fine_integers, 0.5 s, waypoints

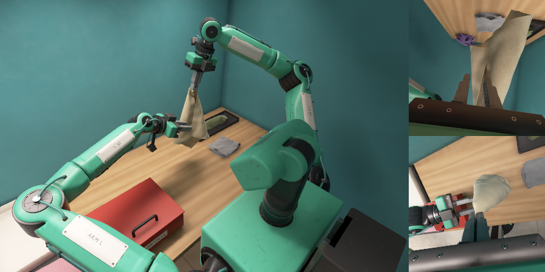R 560 -189 437, 11 24 -96, -12 -96 -25, 2. L 546 -134 283, -8 -91 -42, 100 -9 1, 25. Base. Camera -63 374 841, 56 -56 -61, -69 -72 3
56018,-18854,43690,-28829,1972,-1341,191,54631,-13430,28270,16033,14509,-10123,2500,0,0,0

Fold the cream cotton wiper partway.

56007,-18864,43699,-28830,1958,-1346,293,54633,-13435,28269,16034,14510,-10123,2500,1,-1,-1
